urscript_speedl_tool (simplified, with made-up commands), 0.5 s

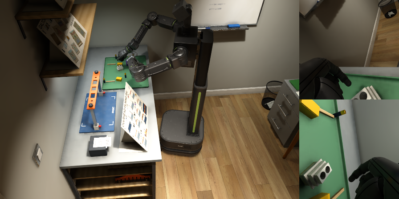R -278 1281 1879, -26 85 45, -87 0 -49, 41, tips 13 3 104, 13 76 105, 6 37 62, -8 33 55, -18 33 50. L -93 1313 1717, 0 100 0, -62 0 -78, 27, tips 12 -12 105, 13 -67 105, 6 -36 62, -8 -34 55, -17 -33 50. Base. Camera 1386, -1 69 72, 100 2 0

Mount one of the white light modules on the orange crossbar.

right: speedl(in_tool([0.000, 0.000, 0.000, 0.00, 0.00, 0.00]), a=5)
right: rq_move(125)
right: set_thumb([0.000, 0.000, 0.000])
right: set_index([0.000, 0.000, 0.000])
right: set_middle([0.000, 0.000, 0.000])
right: set_ring([0.000, 0.000, 0.000])
right: set_little([0.000, 0.000, 0.000])
left: speedl(in_tool([0.000, 0.000, 0.019, 0.00, 0.00, 0.00]), a=5)
left: rq_move(168)
left: set_thumb([0.000, 0.000, 0.000])
left: set_index([0.000, 0.000, 0.000])
left: set_middle([0.000, 0.000, 0.000])
left: set_ring([0.000, 0.000, 0.000])
left: set_little([0.000, 0.000, 0.000])
set_base([0.000, 0.000, 0.000])
